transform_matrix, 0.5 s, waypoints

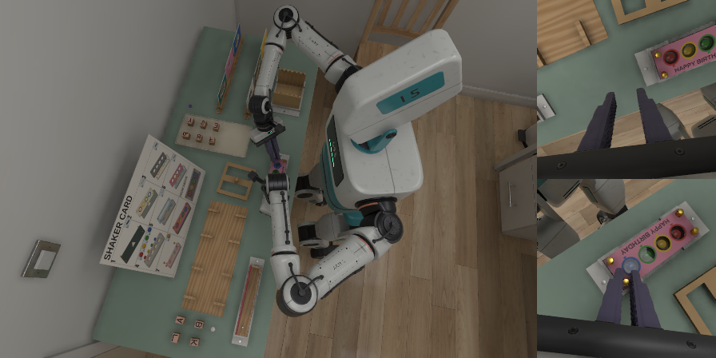R 299 -116 42, -23 39 -89, 86 50 0, 11. L 329 100 102, 0 0 -100, -50 -87 0, 32. Base. Camera 401 374 1191, -6 -33 -94, -100 8 3
right matrix: -0.448 0.864 -0.230 0.299 0.770 0.503 0.392 -0.116 0.455 -0.002 -0.891 0.042; gripper: 0.011
left matrix: 0.868 -0.496 0.001 0.329 -0.496 -0.868 0.002 0.100 0.000 -0.002 -1.000 0.102; gripper: 0.032
base: 0.000 0.000 0.000

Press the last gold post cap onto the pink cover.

right matrix: -0.447 0.864 -0.231 0.299 0.770 0.503 0.392 -0.116 0.455 -0.002 -0.890 0.038; gripper: 0.022
left matrix: 0.868 -0.497 0.001 0.329 -0.497 -0.868 0.001 0.100 0.001 -0.001 -1.000 0.102
